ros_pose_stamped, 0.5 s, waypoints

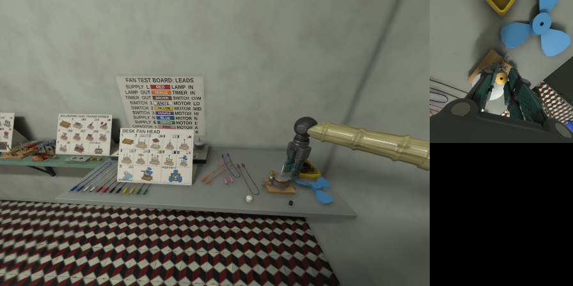R 717 -378 112, 0 0 -100, -93 -37 0, 23. Base. Camera 142 0 559, 89 1 -46, 1 -100 0
pose: {position: {x: 0.7165, y: -0.3785, z: 0.1124}, orientation: {x: -0.827, y: 0.563, z: 0.001, w: 0.001}}
gripper: {position: 0.0226}
base: {forward: 0.0000, left: 0.0000, turn_left: 0.000}

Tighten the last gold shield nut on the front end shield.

pose: {position: {x: 0.7163, y: -0.3787, z: 0.1116}, orientation: {x: -0.997, y: 0.080, z: 0.001, w: 0.000}}
gripper: {position: 0.0376}
base: {forward: -0.0001, left: 0.0000, turn_left: 0.000}
